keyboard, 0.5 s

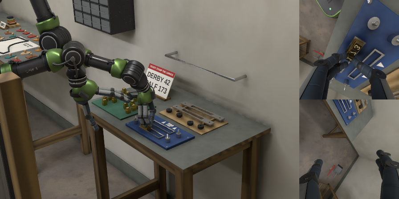R -161 659 1375, 67 74 6, 74 -67 7, 126, tips 0 -75 146, 12 74 147, -12 74 147. L -39 849 1658, 9 97 -22, 47 15 87, 6, tips 0 13 145, 12 -13 146, -12 -8 145. Base. Camera 888, -2 41 91, 100 4 0

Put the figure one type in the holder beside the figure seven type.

L> r2 z8 thumb 0 7 1 index 0 -9 2 middle 0 -4 0
